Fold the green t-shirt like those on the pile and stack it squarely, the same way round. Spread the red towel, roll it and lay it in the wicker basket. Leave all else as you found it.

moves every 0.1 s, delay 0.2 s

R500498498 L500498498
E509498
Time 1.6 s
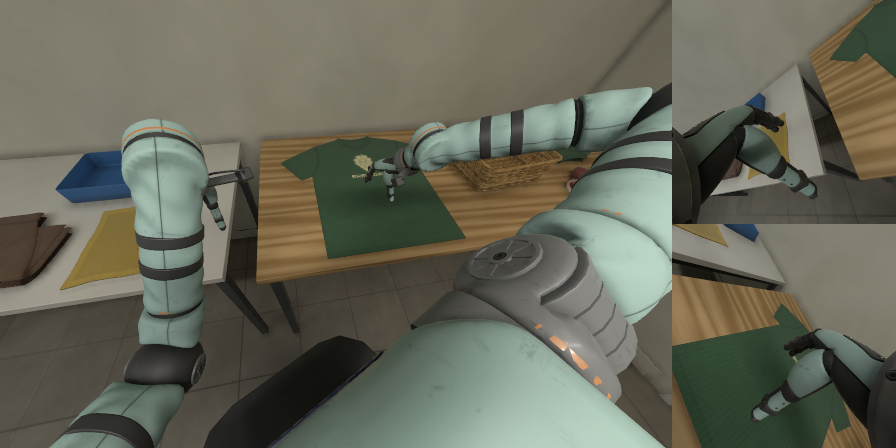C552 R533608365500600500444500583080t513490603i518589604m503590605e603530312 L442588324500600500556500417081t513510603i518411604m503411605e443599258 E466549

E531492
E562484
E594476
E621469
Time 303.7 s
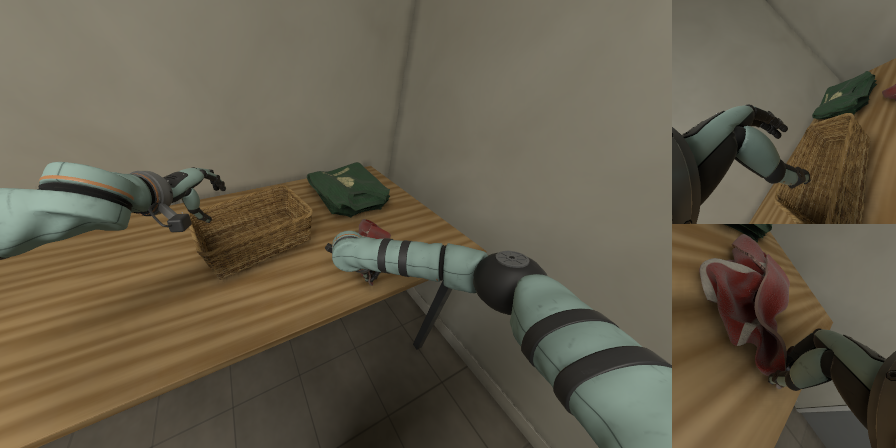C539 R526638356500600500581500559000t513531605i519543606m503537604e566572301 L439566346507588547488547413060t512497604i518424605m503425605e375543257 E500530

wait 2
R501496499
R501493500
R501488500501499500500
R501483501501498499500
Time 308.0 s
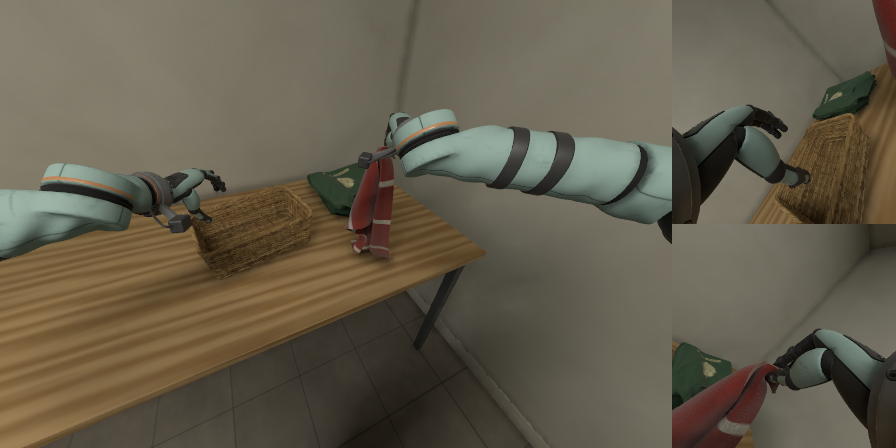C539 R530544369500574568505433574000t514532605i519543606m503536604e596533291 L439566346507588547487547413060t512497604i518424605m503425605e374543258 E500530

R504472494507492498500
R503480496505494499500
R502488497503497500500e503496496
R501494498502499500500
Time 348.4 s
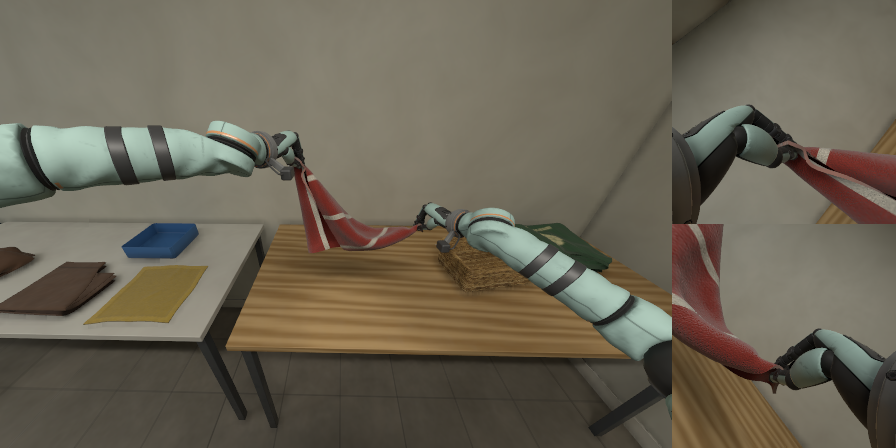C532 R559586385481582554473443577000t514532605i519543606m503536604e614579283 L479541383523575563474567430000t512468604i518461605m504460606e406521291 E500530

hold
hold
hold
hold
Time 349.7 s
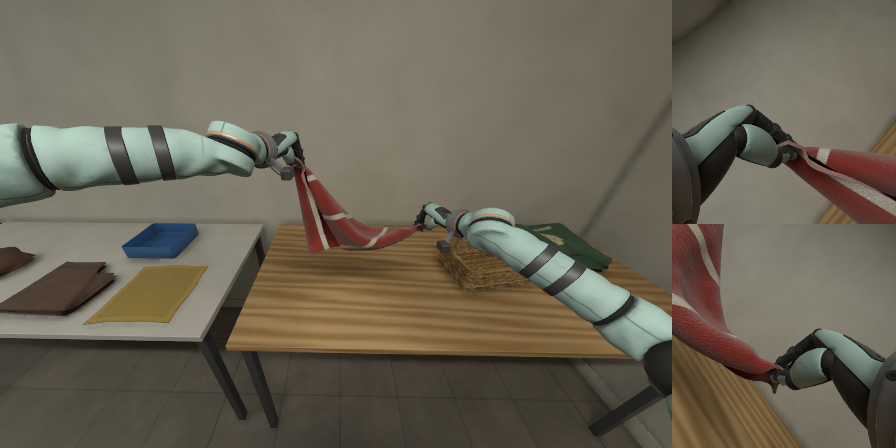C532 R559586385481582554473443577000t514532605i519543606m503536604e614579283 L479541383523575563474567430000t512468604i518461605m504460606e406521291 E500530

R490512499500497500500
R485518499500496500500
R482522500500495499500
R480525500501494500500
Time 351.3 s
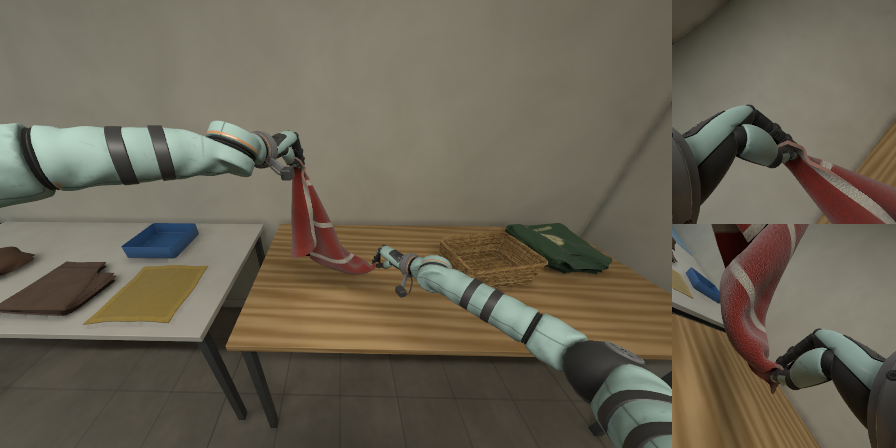C532 R533623387468582548454443568000t514532605i519543606m503536604e599592290 L479541383523575563474567430000t512468604i518461605m504460606e407521290 E500530

hold
R500499498
hold
hold
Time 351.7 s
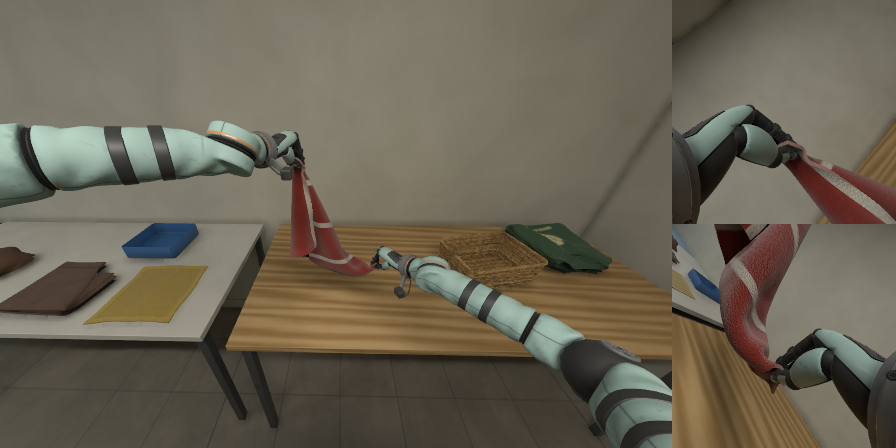C532 R532623387467582547454443567000t514532605i519543606m503536604e598592291 L479541383523574563474567430000t512468604i518461605m504460606e407521290 E500530

hold
Rt504536479m501492495
Rt502524488i497485492m500502499
Rt500498498i499508500m500521503
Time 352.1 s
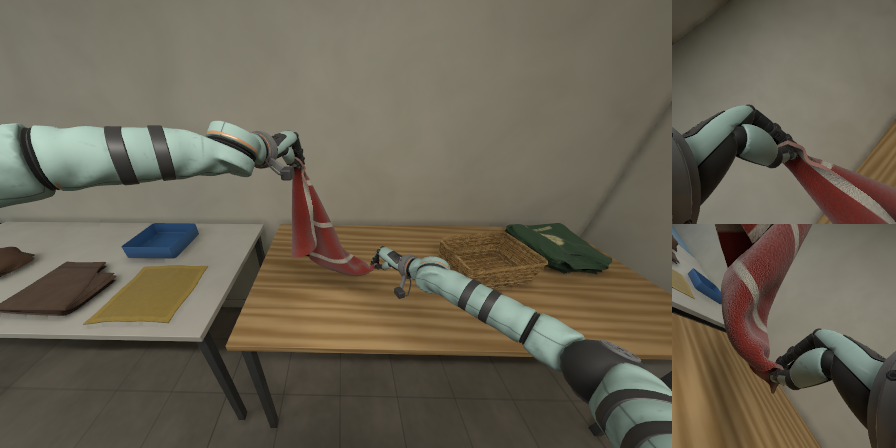C532 R532624387467582547454443568000t514532605i519543606m503536604e598592290 L479541383523575563474567430000t512468604i518461605m504460606e407521290 E500530

Rt499478500i499524500m500531503
Rt498473500i498526500m500528502
Rt499477500i498521499m501516499
Rt499490500i499509499m500508499
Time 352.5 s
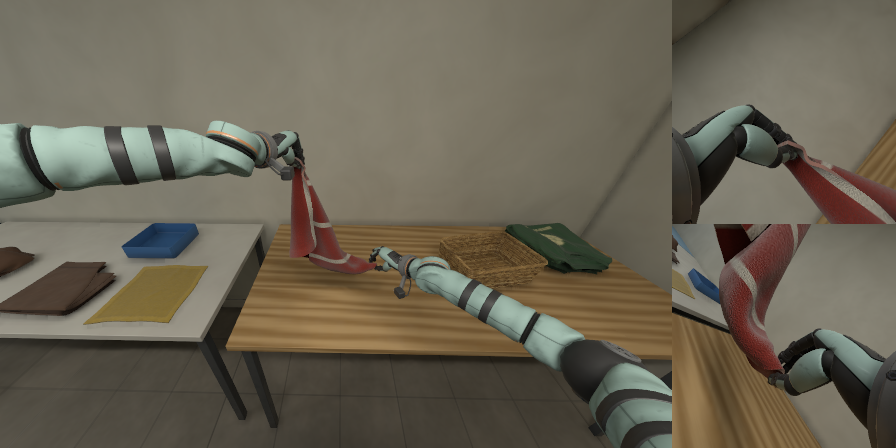C532 R532624387467582547454443568023t514523605i519558606m503559607e598592290 L479541383523575563474567430000t512468604i518461605m504460606e407521290 E500530

Rt500497500i500502500
Ri500499500
Rt500501500
hold
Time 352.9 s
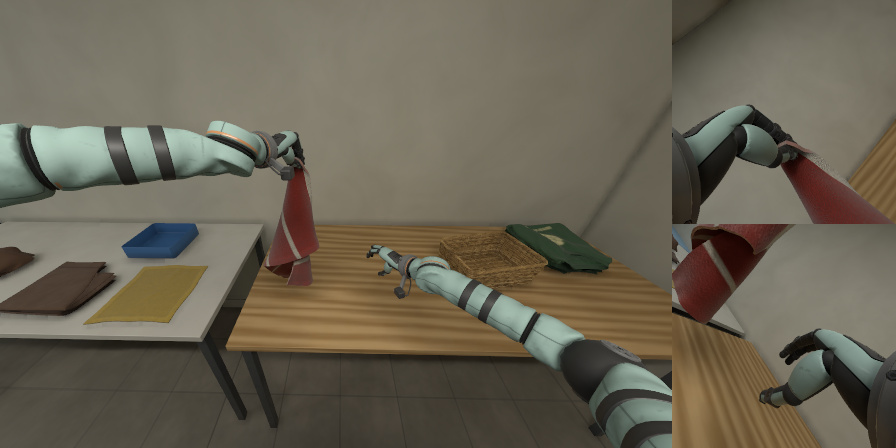C532 R532624387467582547454443568051t512507605i518571606m503570605e598592290 L479541383523575563474567430000t512468604i518461605m504460606e407521290 E500530

hold
hold
hold
hold
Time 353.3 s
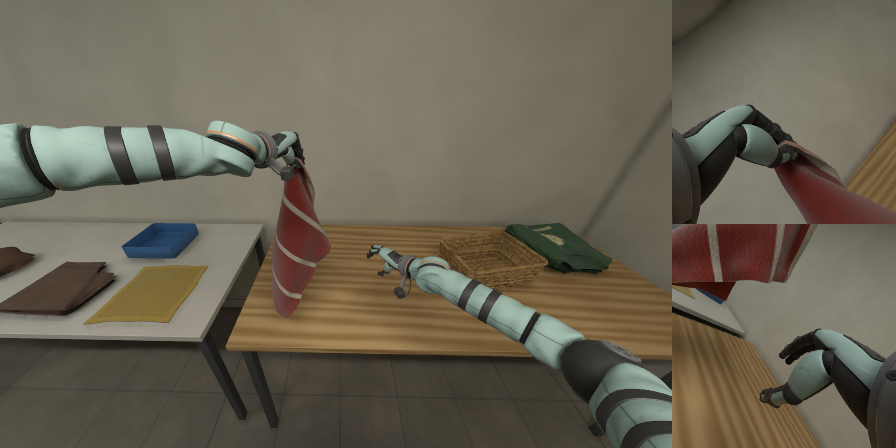C532 R532624387467582547454443568050t513508605i517570606m503571605e598592290 L479541383523574563474567430000t512468604i518461605m504460606e407521290 E500530

R501496497501499500500
R503494494502498501500
R505491489503496503500
R507487485504494504500
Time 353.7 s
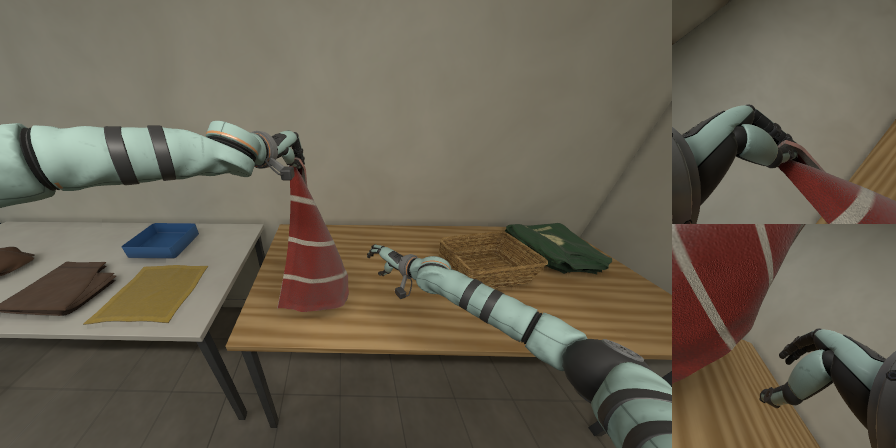C532 R532623386467581548453442567050t513508605i517570606m503571605e599591290 L479541383523574563474567430000t512468604i518461605m504460606e407521290 E500530

R510484483506493505500
R512483481506492505500
R512483479506492506500
R512483479506492506500
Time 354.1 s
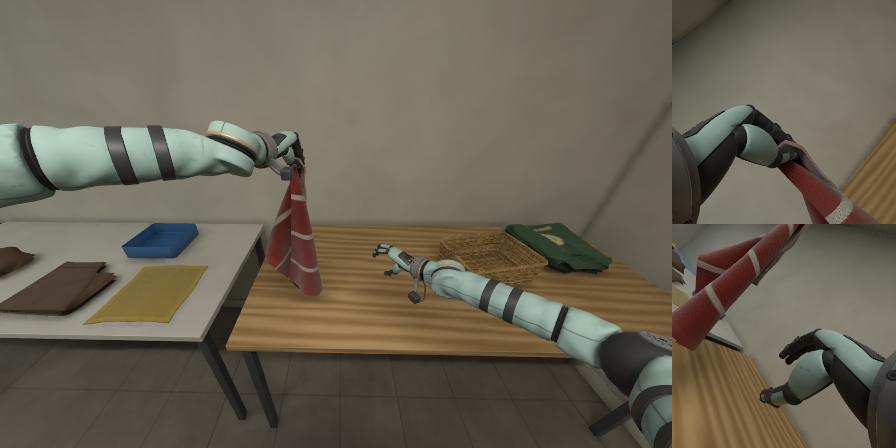C532 R536617381458575550451434557050t513508605i517570606m503571605e607584288 L479541383523574563474567430000t512468604i518461605m504460606e406521290 E500530

R510484481505492505500
R508486484504492504500
R505490488503494503500
R502493493502497502500
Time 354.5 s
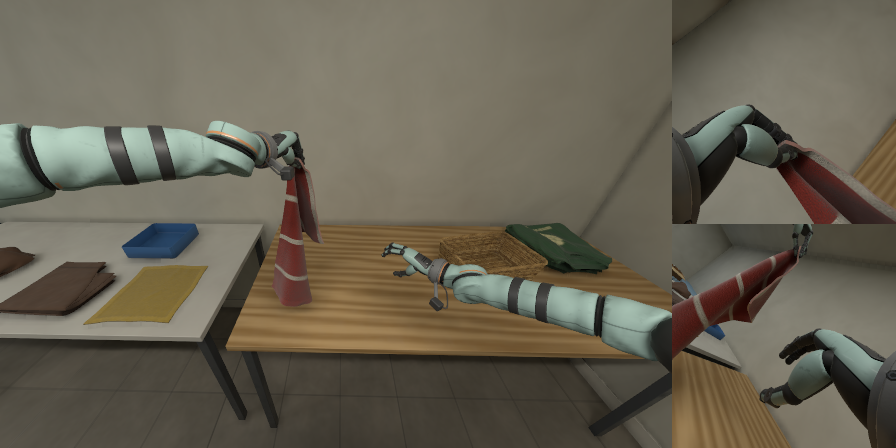C532 R541611373446567551451426546050t513508605i517570606m503571605e614571286 L479541383523574563474567430000t512468604i518461605m504460606e406521291 E500530

R501496496
hold
hold
hold
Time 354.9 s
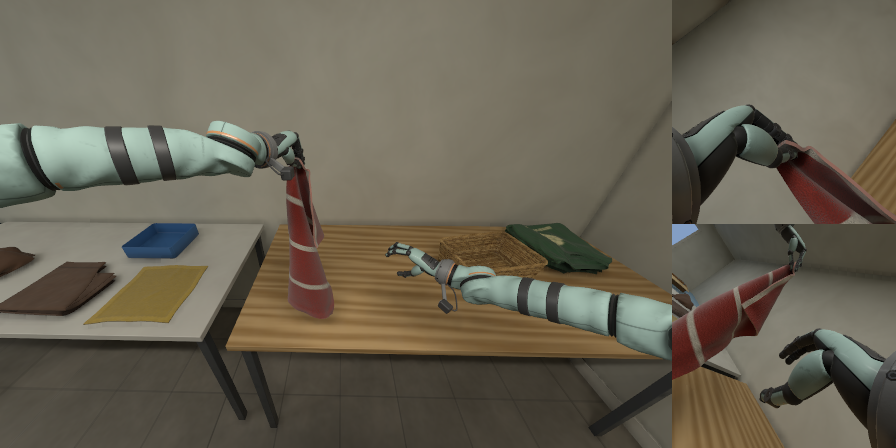C532 R542609370442565550451424542050t513508605i517570606m503571605e616568284 L479541383523575563474567430000t512468604i518461605m504460606e406521291 E500530

hold
hold
hold
hold
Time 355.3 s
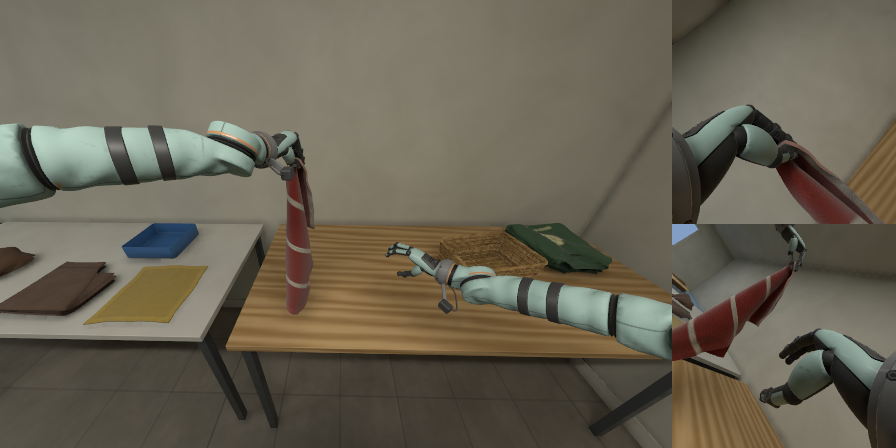C532 R542609370442565550451424542050t513508605i517570606m503571605e616568284 L479541383523575563474567430000t512468604i518461605m504460606e406521291 E500530

hold
hold
hold
hold
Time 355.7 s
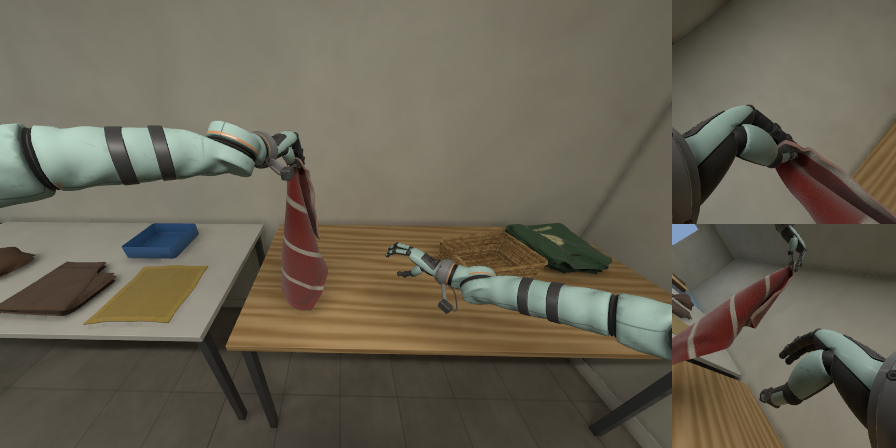C532 R542609370442565550451424542050t513508605i517570606m503571605e616568284 L479541383523575563474567430000t512468604i518461605m504460606e406521291 E500530

hold
hold
hold
hold
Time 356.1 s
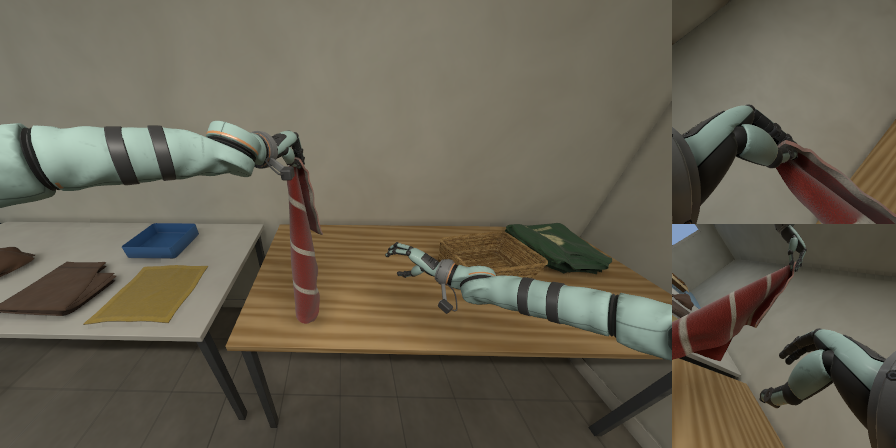C532 R542609370442565550451424542050t513508605i517570606m503571605e616568284 L479541383523575563474567430000t512468604i518461605m504460606e406521291 E500530

hold
hold
hold
hold
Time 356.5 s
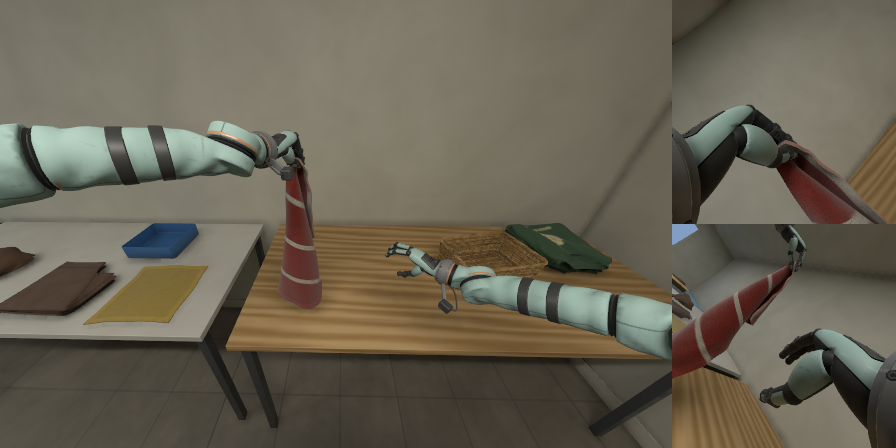C532 R542609370442565550451424542050t513508605i517570606m503571605e616568284 L479541383523575563474567430000t512468604i518461605m504460606e406521291 E500530

hold
hold
hold
hold
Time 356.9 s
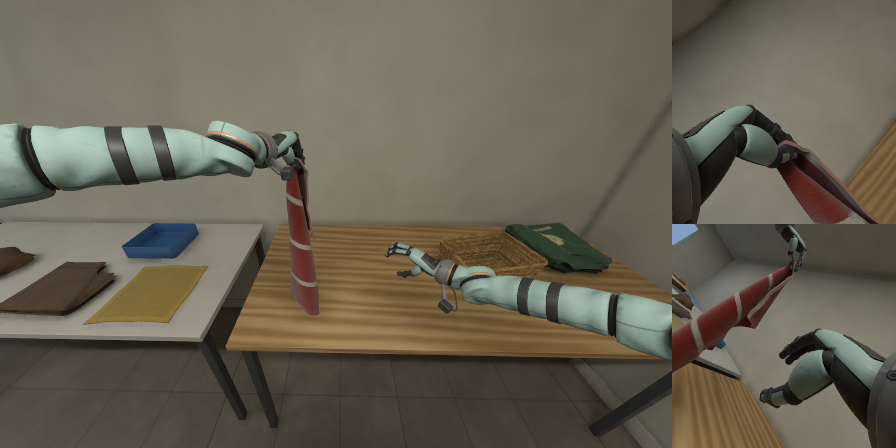C532 R542609370442565550451424542050t513508605i517570606m503571605e616568284 L479541383523575563474567430000t512468604i518461605m504460606e406521291 E500530

hold
hold
hold
hold
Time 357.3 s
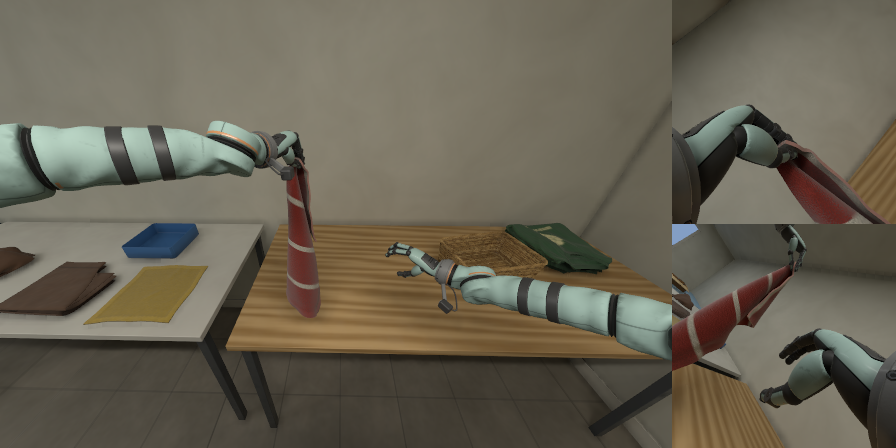C532 R542609370442565550451424542050t513508605i517570606m503571605e616568284 L479541383523574563474567430000t512468604i518461605m504460606e406521291 E500530

hold
hold
hold
hold
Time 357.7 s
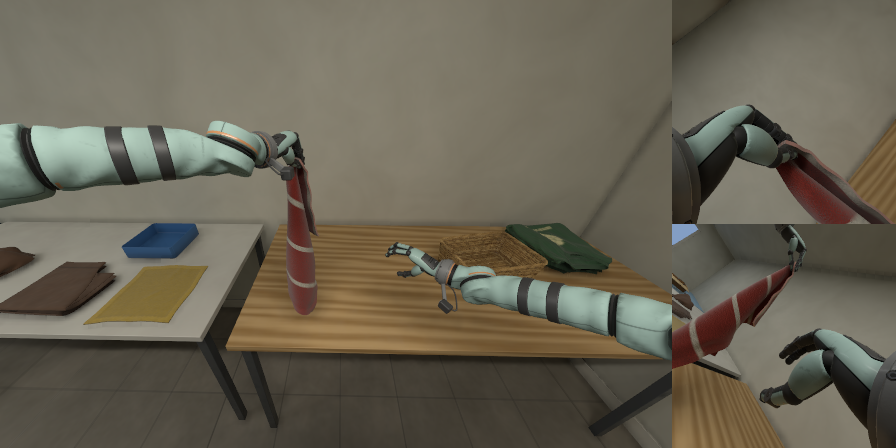C532 R542609370442565550451424542050t513508605i517570606m503571605e616568284 L479541383523575563474567430000t512468604i518461605m504460606e406521291 E500530

hold
hold
hold
hold
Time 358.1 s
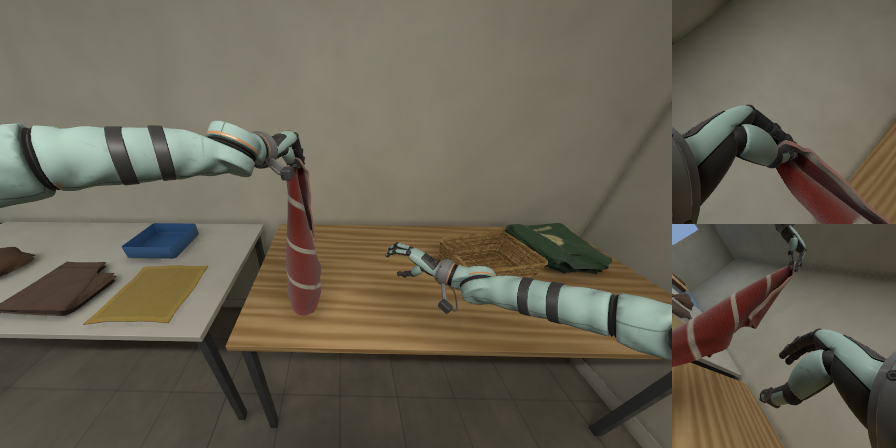C532 R542609370442565550451424542050t513508605i517570606m503571605e616568284 L479541383523575563474567430000t512468604i518461605m504460606e406521291 E500530

hold
hold
hold
hold
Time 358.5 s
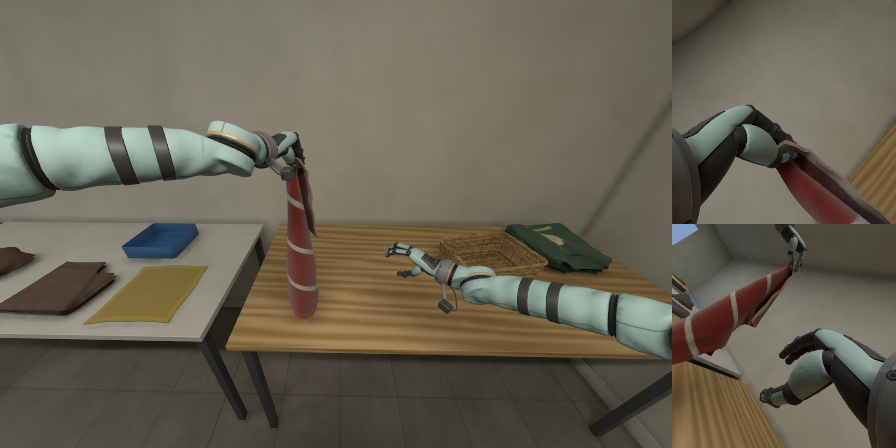C532 R542609370442565550451424542050t513508605i517570606m503571605e616568284 L479541383523575563474567430000t512468604i518461605m504460606e406521291 E500530

hold
hold
hold
hold
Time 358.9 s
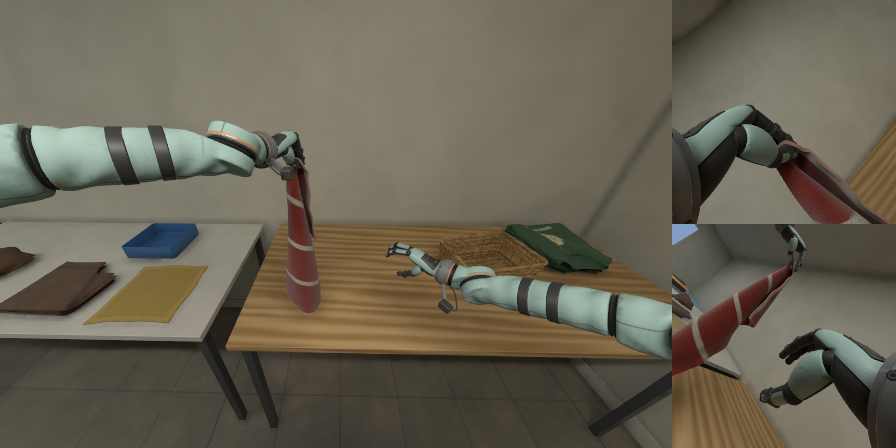C532 R542609370442565550451424542050t513508605i517570606m503571605e616568284 L479541383523575563474567430000t512468604i518461605m504460606e406521291 E500530

hold
hold
hold
hold
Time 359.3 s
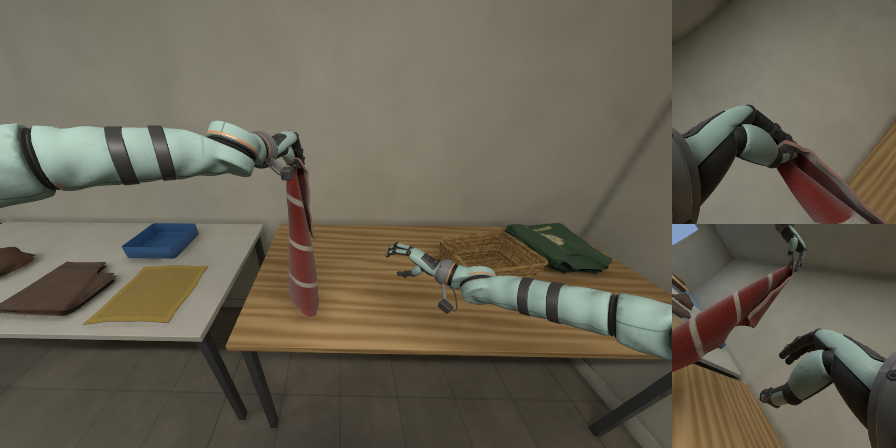C532 R542609370442565550451424542050t513508605i517570606m503571605e616568284 L479541383523575563474567430000t512468604i518461605m504460606e406521291 E500530

hold
hold
hold
hold
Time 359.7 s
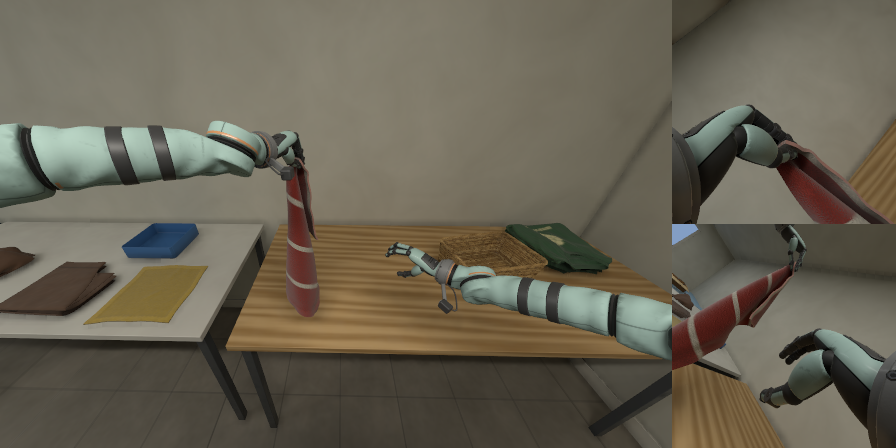C532 R542609370442565550451424542050t513508605i517570606m503571605e616568284 L479541383523575563474567430000t512468604i518461605m504460606e406521291 E500530

hold
hold
hold
hold
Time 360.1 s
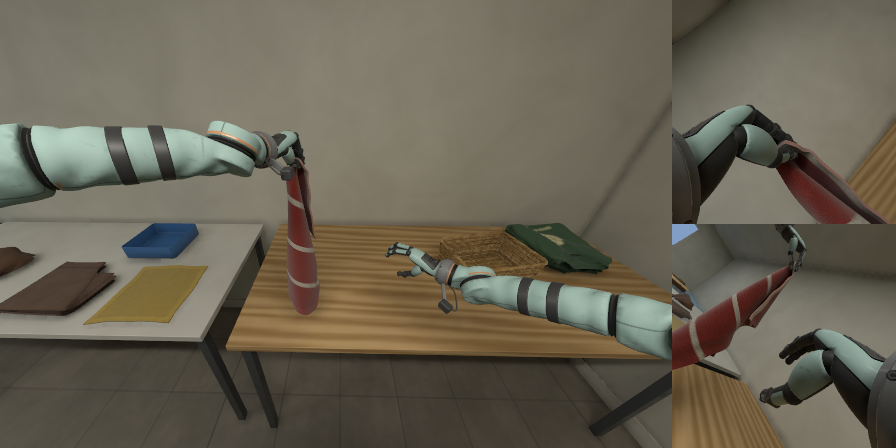C532 R542609370442565550451424542050t513508605i517570606m503571605e616568284 L479541383523575563474567430000t512468604i518461605m504460606e406521291 E500530

hold
hold
hold
hold
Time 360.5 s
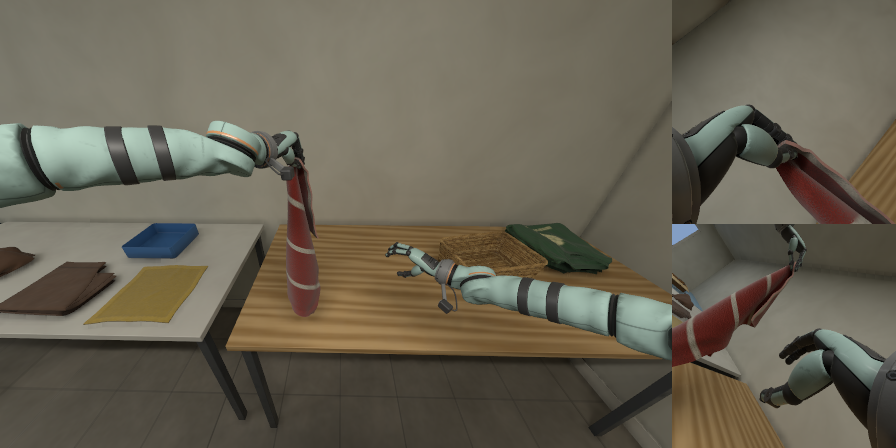C532 R542609370442565550451424542050t513508605i517570606m503571605e616568284 L479541383523575563474567430000t512468604i518461605m504460606e406521291 E500530

hold
hold
hold
hold
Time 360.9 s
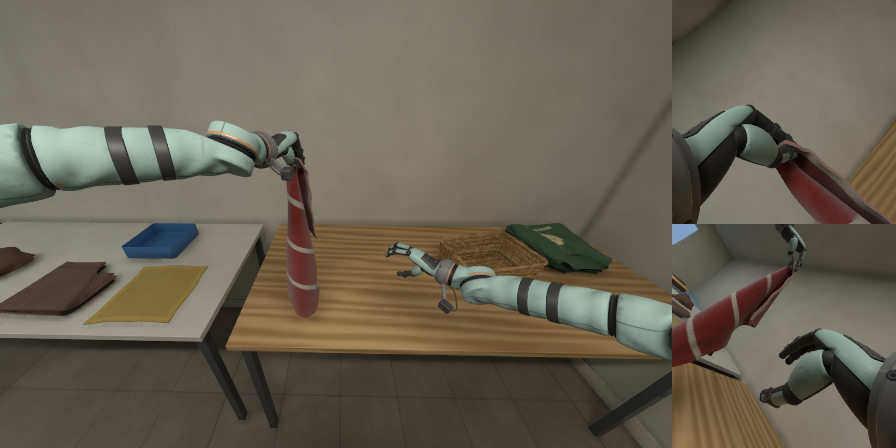C532 R542609370442565550451424542050t513508605i517570606m503571605e616568284 L479541383523575563474567430000t512468604i518461605m504460606e406521291 E500530

hold
hold
hold
hold
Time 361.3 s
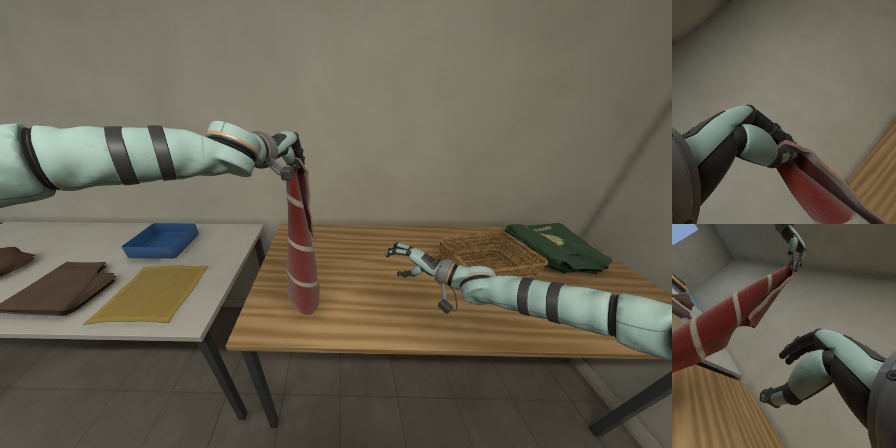C532 R542609370442565550451424542050t513508605i517570606m503571605e616568284 L479541383523575563474567430000t512468604i518461605m504460606e406521291 E500530

hold
hold
hold
Li495523486
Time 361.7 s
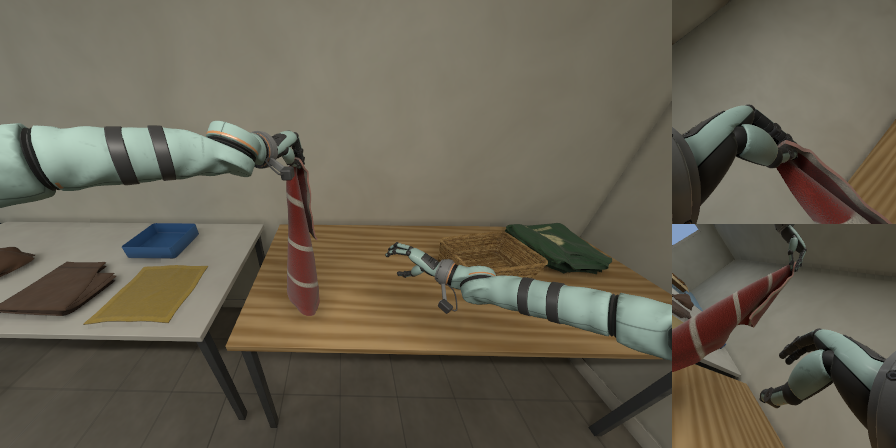C532 R542609370442565550451424542050t513508605i517570606m503571605e616568284 L479541383523575563474567430000t512468604i518461605m504460606e406521291 E500530

hold
hold
hold
hold
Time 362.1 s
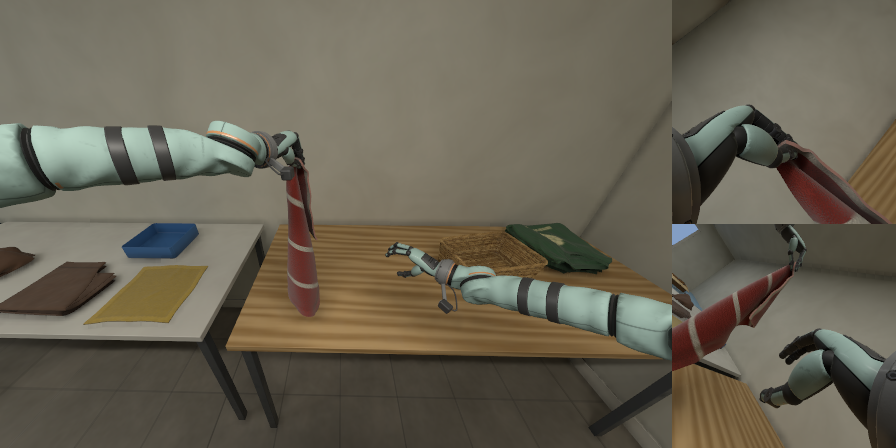C532 R542609370442565550451424542050t513508605i517570606m503571605e616568284 L479541383523575563474567430000t512468604i519461605m504460606e406521291 E500530

hold
hold
hold
hold
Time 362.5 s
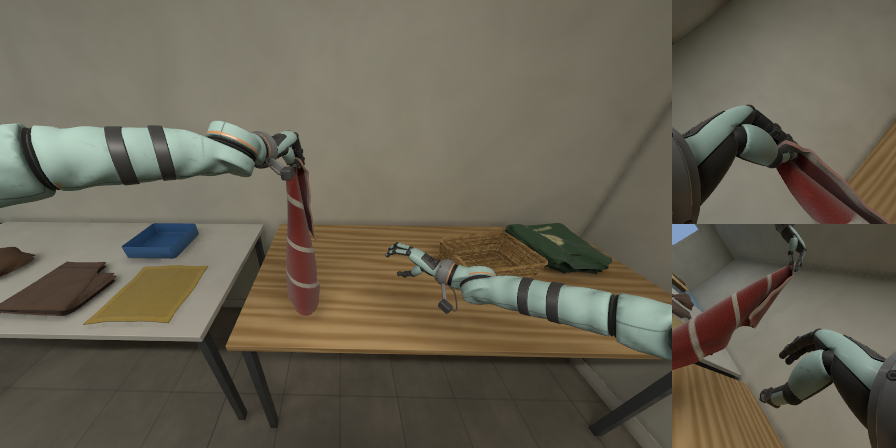C532 R542609370442565550451424542050t513508605i517570606m503571605e616568284 L479541383523575563474567430000t512468604i519461605m504460606e406521291 E500530

hold
hold
hold
hold
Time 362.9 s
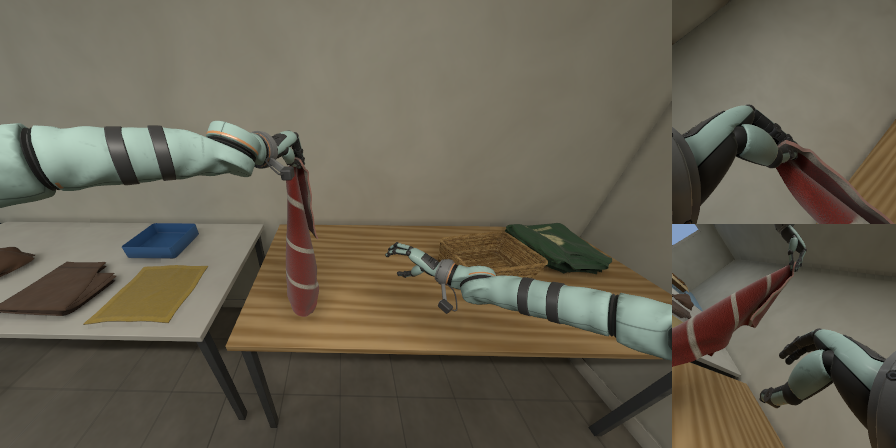C532 R542609370442565550451424542050t513508605i517570606m503571605e616568284 L479541383523575563474567430000t512468604i519461605m504460606e406521291 E500530

hold
hold
hold
hold
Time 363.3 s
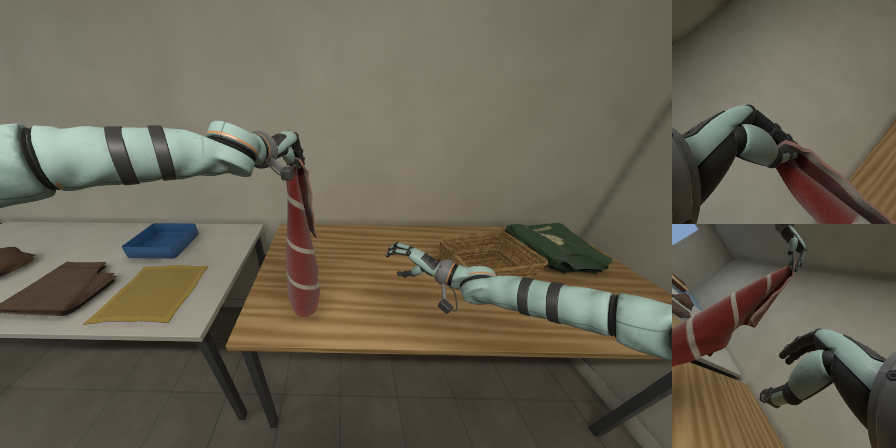C532 R542609370442565550451424542050t513508605i517570606m503571605e616568284 L479541383523575563474567430000t512468604i519461605m504460606e406521291 E500530

hold
hold
hold
hold
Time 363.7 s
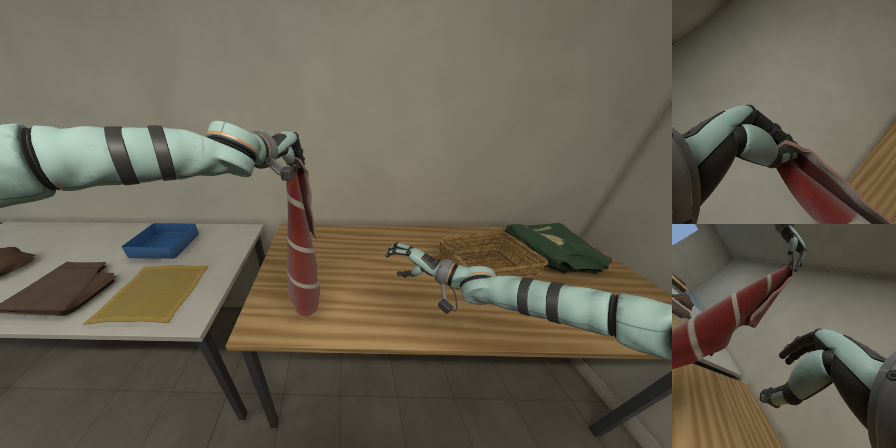C532 R542609370442565550451424542050t513508605i517570606m503571605e616568284 L479541383523575563474567430000t512468604i519461605m504460606e406521291 E500530

hold
hold
hold
hold
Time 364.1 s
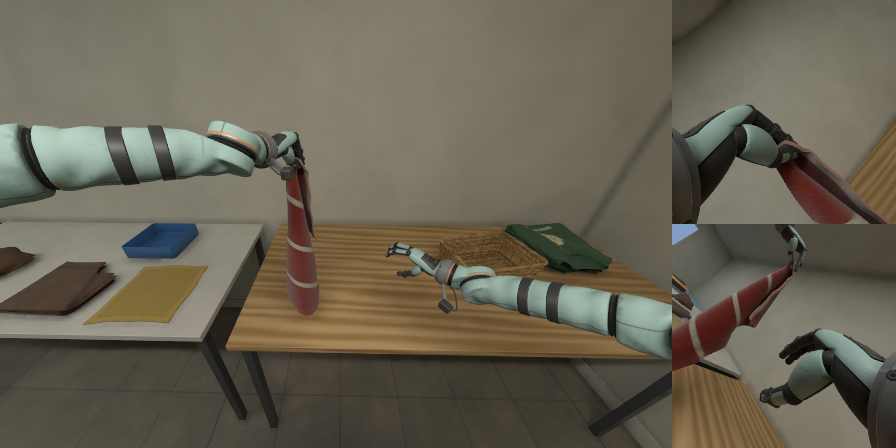C532 R542609370442565550451424542050t513508605i517570606m503571605e616568284 L479541383523575563474567430000t512468604i519461605m504460606e406521291 E500530

hold
hold
hold
hold
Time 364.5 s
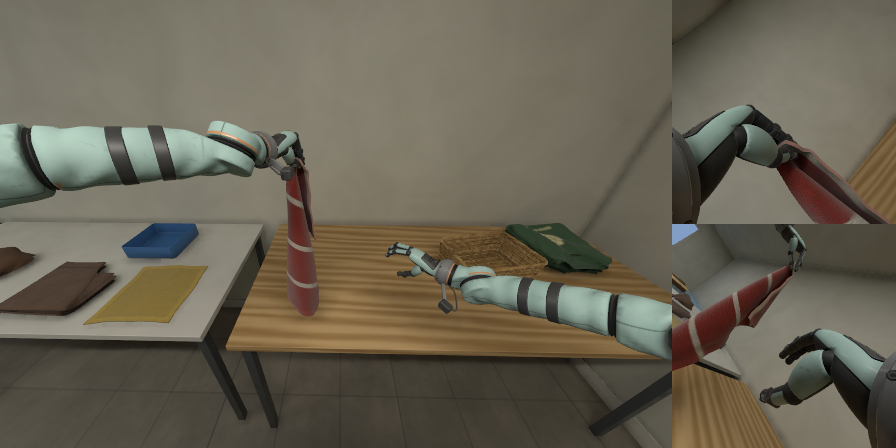C532 R542609370442565550451424542050t513508605i517570606m503571605e616568284 L479541383523575563474567430000t512468604i519461605m504460606e406521291 E500530

hold
hold
hold
hold
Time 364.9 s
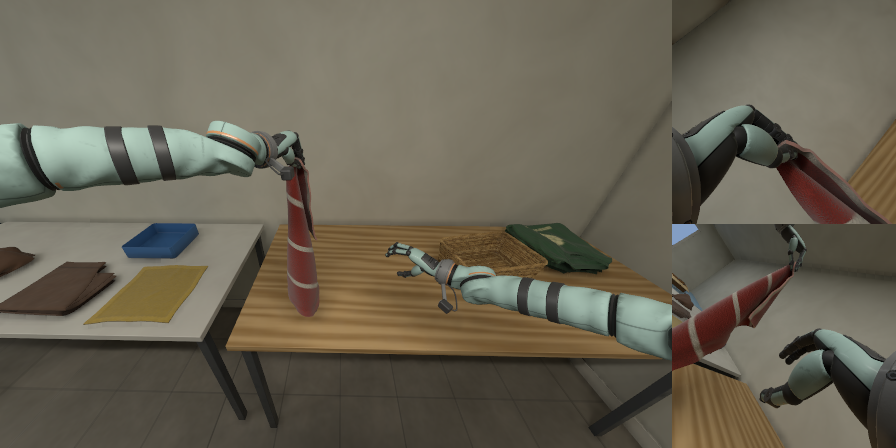C532 R542609370442565550451424542050t513508605i517570606m503571605e616568284 L479541383523575563474567430000t512468604i519461605m504460606e406521291 E500530

hold
hold
hold
hold
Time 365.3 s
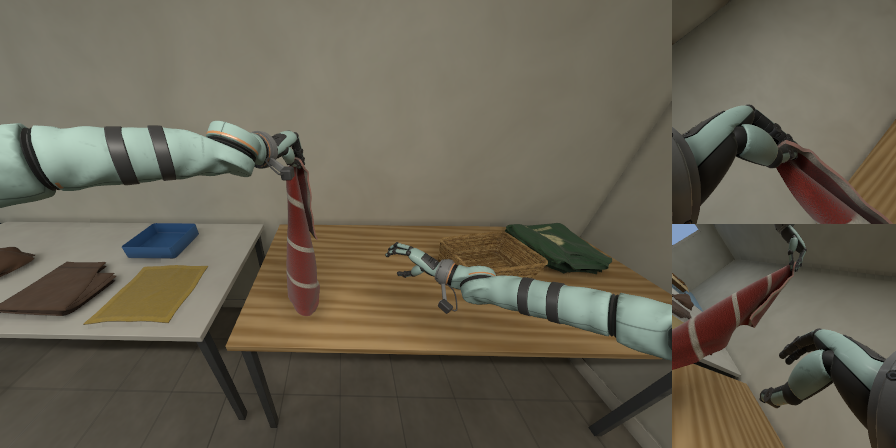C532 R542609370442565550451424542050t513508605i517570606m503571605e616568284 L479541383523575563474567430000t512468604i519461605m504460606e406521291 E500530

hold
hold
hold
hold
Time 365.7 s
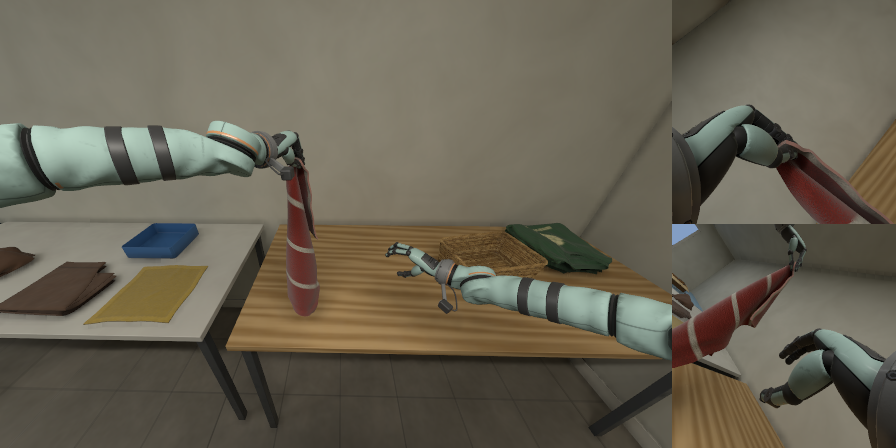C532 R542609370442565550451424542050t513508605i517570606m503571605e616568284 L479541383523575563474567430000t512468604i519461605m504460606e406521291 E500530

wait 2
R498498499500500502500t500503500i500497500m500496500
R496497500499501503500t500504500i500495500m500495500
R492496501497503505500t500504500
R489495501495505508500t500508499i500495499m500497499
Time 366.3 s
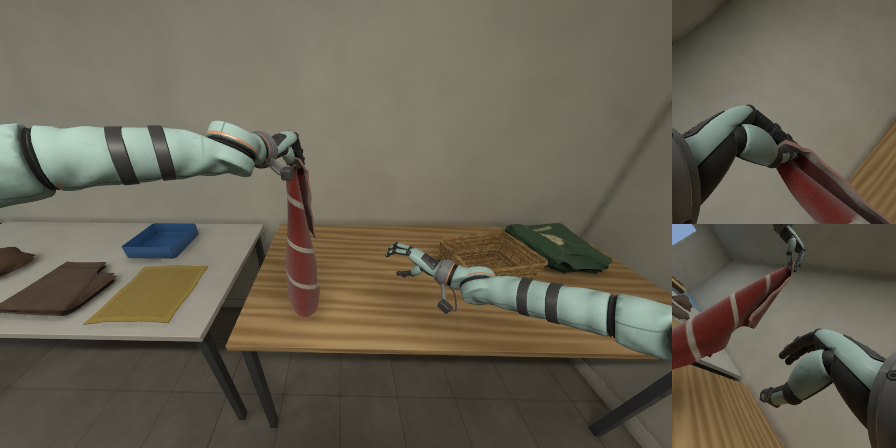C532 R542608371441564550453423543047t513509605i517569606m503569605e616568285 L479541383523575563474567430000t512468604i519461605m504460606e406521291 E500530

R488494502494506510500t500501500i500499500m500499500
R486494503494507512500
R485494503494507512500t500498500
R485495503493507512500e491529498
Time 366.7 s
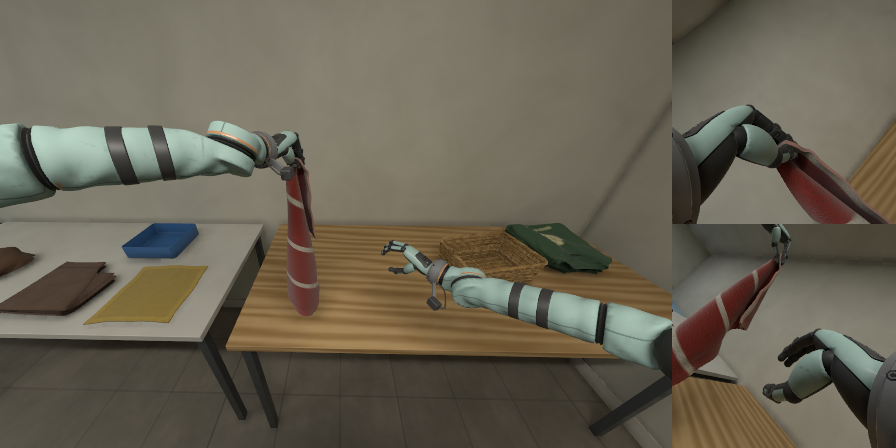C532 R537607372437560550466422552038t513514604i517565605m503566605e615574284 L479541383523575563474567430000t512468604i519461605m504460606e406521291 E500530

R485494503493507512500
R485494503494507512500
R485494502494507512500
R485494502493507512500
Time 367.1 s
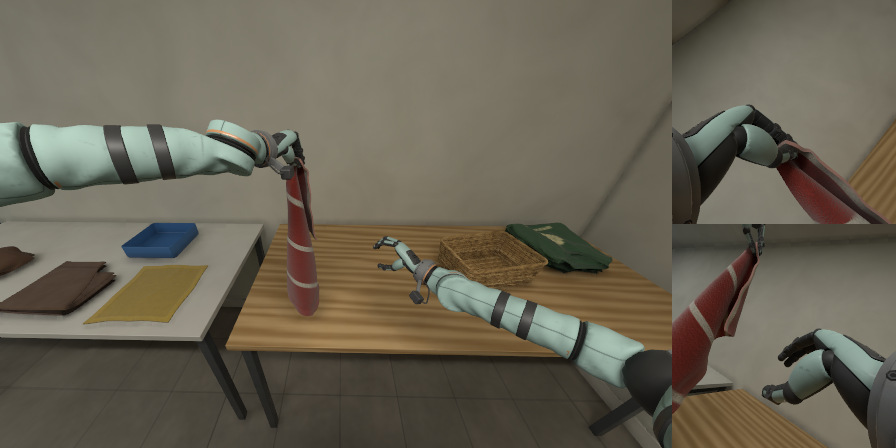C532 R530604374432553550487424563040t513513604i517565605m503566605e611586283 L479541383523575563474567430000t512468604i519461605m504460606e406520290 E500530

R486494503493507512500
R486495503493507512500
R485494503493507512500
R485494503493507512500
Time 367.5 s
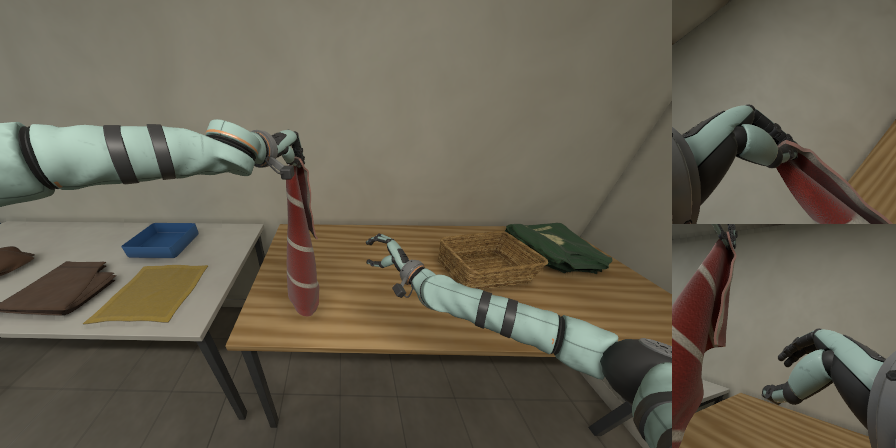C532 R524602376428546552508430571040t513513604i517565605m503566605e607586287 L479541383523575563474567430000t512468604i519461605m504460606e407520290 E500530

R486494503493507512500
R486494502493507512500
R486494502493507511500
R485495503493507511500
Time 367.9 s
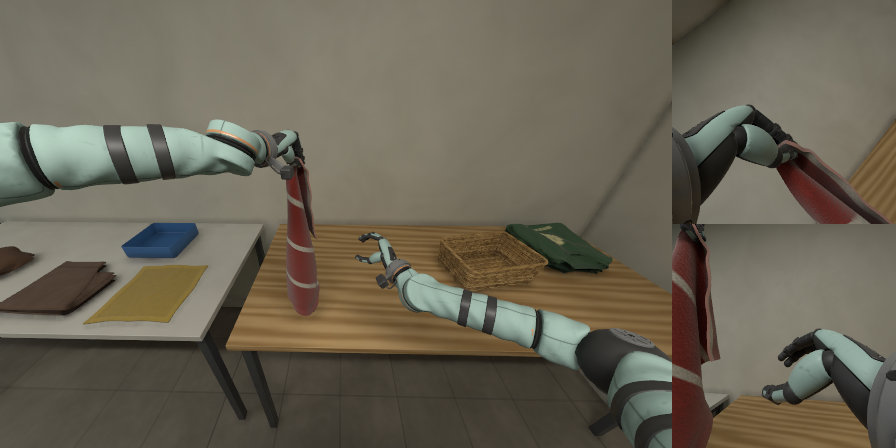C532 R518600378426538555528442577040t513513604i517565606m503566605e602586291 L479541383523575563474567430000t512468604i519461605m504460606e407520290 E500530

R485495503493507512500
R486494503493507512500
R486494502493507512500
R485494502493507512500
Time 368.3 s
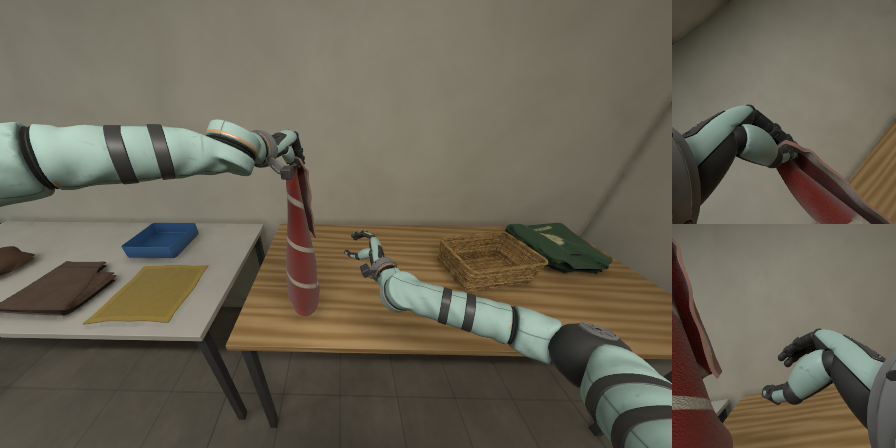C532 R511598380426531559545458579040t513513604i517565606m503566605e595588295 L479541383523575563474567430000t512468604i519461605m504460606e407520290 E500530

R485494503494507511500
R486494503494507511500
R486494502493507512500
R486494502493507512500
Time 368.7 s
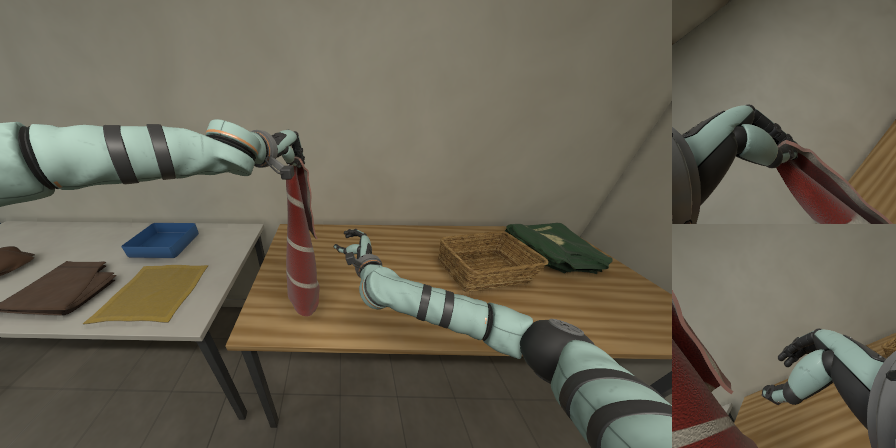C532 R505596382427524564559475576040t513513604i517565606m503566605e587590298 L479541383523574563474567430000t512468604i519461605m504460606e407520290 E500530

R487494502494506510500
R489495502495505509500
R493496501496504507500
R496496500498503504500
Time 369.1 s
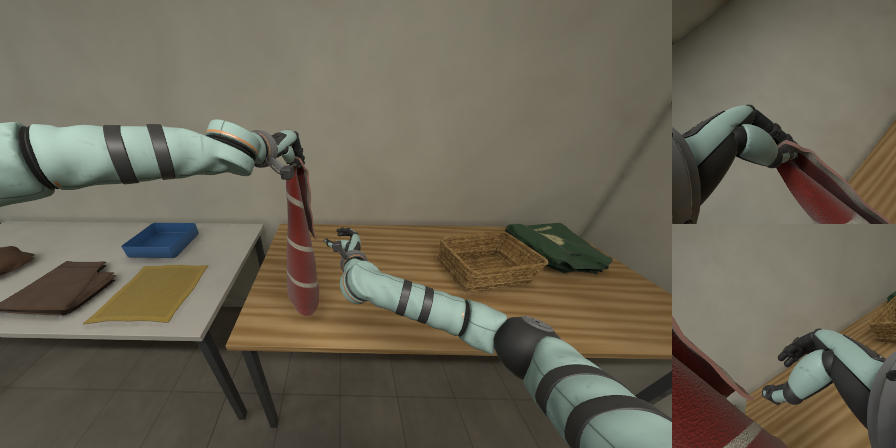C532 R499594383430519569569494572040t513513604i517565606m503566605e578591300 L479541383523574563474567430000t512468604i519461605m504460606e407520290 E500530

hold
hold
R501499498500500500500
hold
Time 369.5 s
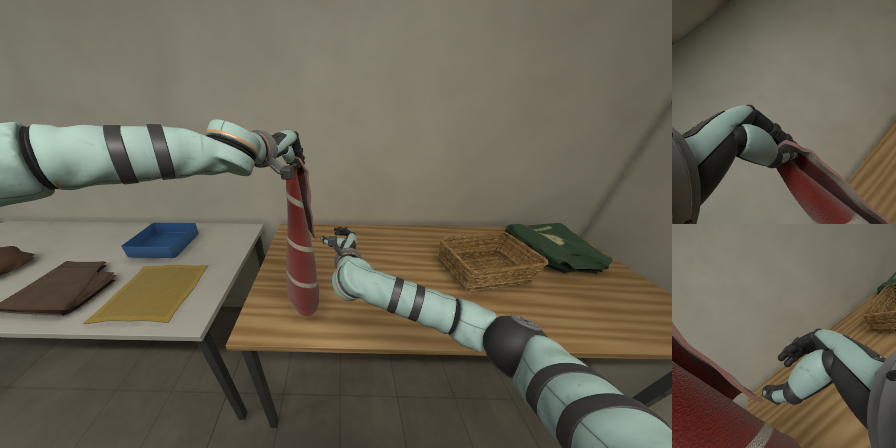C532 R497594384432517571572500570040t513513604i517565606m503566605e574592301 L479541383523574563474567430000t512468604i519461605m504460606e407520290 E500530

hold
hold
R501498499
hold
hold
